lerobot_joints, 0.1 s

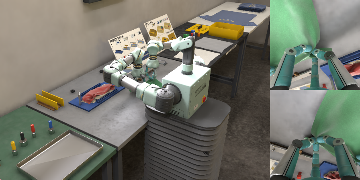R joints 99 56 -86 123 -120 120 118, 403 -264 881, 0 0 -100, 4 100 0, 3, tips 0 -2 145, 10 9 143, -9 9 144. L joints 97 1 -84 96 -122 117 144, 409 -84 880, 0 0 -100, 4 100 0, 9, tips 0 -4 144, 14 -10 144, -14 -9 144. Torso joints 217. Base. Camera -584 1399 1822, 50 -73 -48, -82 -57 0
{"right_j1.pos": 99.1, "right_j2.pos": 56.4, "right_j3.pos": -86.2, "right_j4.pos": 122.6, "right_j5.pos": -120.3, "right_j6.pos": 119.5, "right_j7.pos": 118.4, "right_grip.pos": 2, "right_thumb_x.pos": 0.0, "right_thumb_y.pos": -2.4, "right_thumb_z.pos": 144.7, "right_index_x.pos": 10.1, "right_index_y.pos": 8.8, "right_index_z.pos": 142.8, "right_middle_x.pos": -9.2, "right_middle_y.pos": 8.9, "right_middle_z.pos": 144.0, "left_j1.pos": 96.7, "left_j2.pos": 1.3, "left_j3.pos": -83.9, "left_j4.pos": 96.3, "left_j5.pos": -122.1, "left_j6.pos": 117.4, "left_j7.pos": 144.3, "left_grip.pos": 6, "left_thumb_x.pos": 0.0, "left_thumb_y.pos": -3.8, "left_thumb_z.pos": 144.3, "left_index_x.pos": 13.8, "left_index_y.pos": -9.5, "left_index_z.pos": 144.1, "left_middle_x.pos": -14.1, "left_middle_y.pos": -8.6, "left_middle_z.pos": 143.8, "t1.pos": 217.3, "forward.pos": 0.0, "left.pos": 0.0, "turn_left.pos": 0.0}

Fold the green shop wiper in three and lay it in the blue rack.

{"right_j1.pos": 100.3, "right_j2.pos": 55.5, "right_j3.pos": -85.7, "right_j4.pos": 122.2, "right_j5.pos": -119.7, "right_j6.pos": 120.5, "right_j7.pos": 118.6, "right_grip.pos": 7, "right_thumb_x.pos": 0.0, "right_thumb_y.pos": 16.6, "right_thumb_z.pos": 131.6, "right_index_x.pos": -6.9, "right_index_y.pos": -4.1, "right_index_z.pos": 129.8, "right_middle_x.pos": 12.2, "right_middle_y.pos": -7.1, "right_middle_z.pos": 127.0, "left_j1.pos": 97.8, "left_j2.pos": 2.3, "left_j3.pos": -83.4, "left_j4.pos": 97.2, "left_j5.pos": -121.6, "left_j6.pos": 118.0, "left_j7.pos": 143.9, "left_grip.pos": 8, "left_thumb_x.pos": 0.0, "left_thumb_y.pos": -22.3, "left_thumb_z.pos": 130.8, "left_index_x.pos": -8.9, "left_index_y.pos": 4.9, "left_index_z.pos": 128.7, "left_middle_x.pos": 7.1, "left_middle_y.pos": 4.1, "left_middle_z.pos": 129.4, "t1.pos": 217.3, "forward.pos": 0.0, "left.pos": 0.0, "turn_left.pos": 0.0}
